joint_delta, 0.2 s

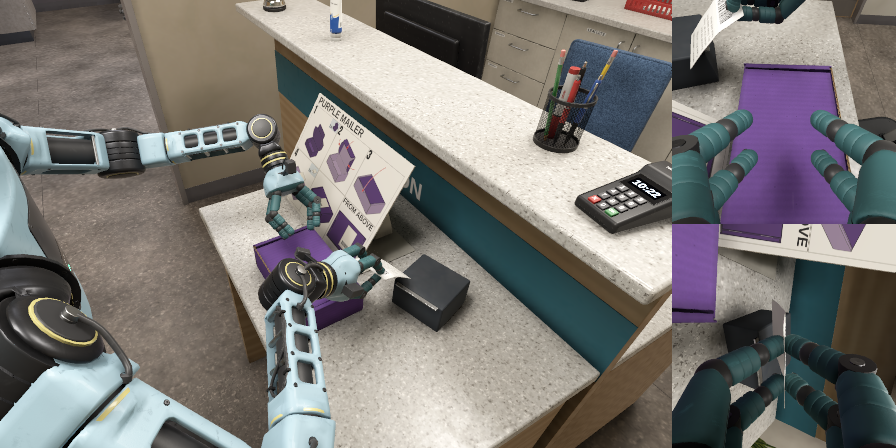R joints 33 51 -59 121 -2 -60 69, 557 -167 157, 88 8 -47, 47 5 88, 0, tips 18 -5 130, 19 7 130, -19 6 131, -19 -5 131. L joints 53 24 -50 70 97 -79 21, 529 25 149, -15 -74 -66, -99 17 3, 44, tips 19 28 131, 19 -32 132, -19 -30 131, -19 31 131. Torso joints 692. Base. Camera 153 -554 746, 48 59 -65, 77 -64 0

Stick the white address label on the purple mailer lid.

R480409462539416367515501t500505498i500489495m500485493r500512494 L515475511401506497418479t500488500i500513500m500512500r500488500 B500500500
